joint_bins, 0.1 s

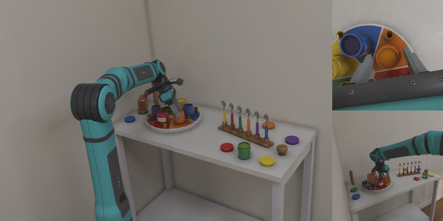R joints 22 -4 108 -24 73 -94, 552 -294 938, -8 -39 -92, -98 20 0, 64. Base. Camera -1040 -204 1690, 91 -2 -42, -7 -99 -11

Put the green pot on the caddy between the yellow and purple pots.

134 125 128 131 129 121 148 128 128 128
